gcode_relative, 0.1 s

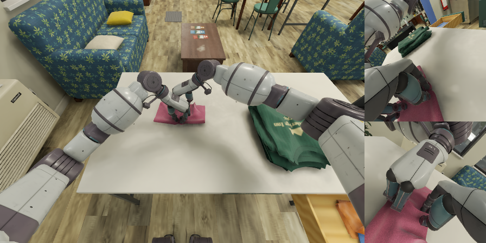R 723 3 822, 0 2 -100, 10 99 2, 10, tips 21 36 153, 30 67 156, 6 67 155. L 627 14 822, 0 -2 -100, 9 100 -2, 5, tips 21 -44 154, 30 -70 155, 6 -67 155. Base. Head 0 55. Camera 189 0 1426, 57 0 -82, 0 -100 0

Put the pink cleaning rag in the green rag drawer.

T1 G91 G1 X-0.3 Y0.2 Z-0.5 A0.0 B0.0 C0.0 S5.7
T1 M100 (middle) 0.0 -1.6 0.0
T2 G91 G1 X0.0 Y0.0 Z0.0 A0.0 B0.0 C0.0 S0.0
T2 M100 (thumb) -0.4 -1.6 0.5
T2 M100 (index) 0.0 1.8 0.1
T2 M100 (middle) 0.0 1.8 0.1
